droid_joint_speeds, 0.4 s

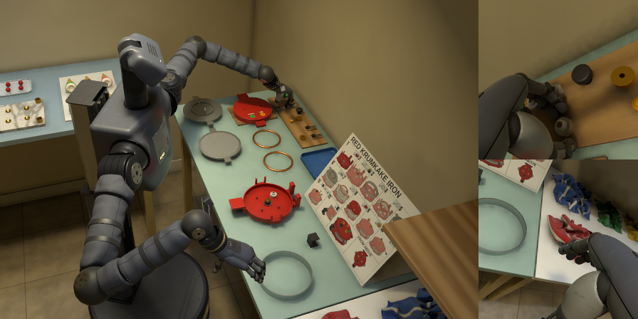R joints 14 73 14 120 77 -87 16, 450 -400 213, 0 0 -100, 99 17 0, 96, tips 15 -12 123, 21 106 124, 4 106 125, -13 107 122, -28 104 102. L joints 87 90 -106 88 57 -47 60, 465 651 25, 0 0 -100, -71 -71 0, 34, tips 15 -22 124, 24 -72 125, 6 -71 125, -10 -40 66, -21 -40 59. Torso joints 687. Base. Camera 559 -1180 1295, -11 74 -66, 98 18 4

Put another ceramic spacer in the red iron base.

[0.00, 0.00, -0.01, 0.00, 0.00, 0.00, 0.00, 0.00, 0.000, 0.000, 0.000, 0.000, 0.000, 0.000, 0.000, 0.000, 0.000, 0.000, 0.000, 0.000, 0.000, 0.000, 0.000, 0.00, 0.00, 0.00, 0.00, 0.00, 0.00, 0.01, 0.72, 0.000, -0.012, 0.000, 0.000, 0.013, 0.000, 0.000, 0.012, 0.000, 0.000, 0.000, 0.000, 0.000, 0.000, 0.000, 0.000, 0.000, 0.000, 0.000]
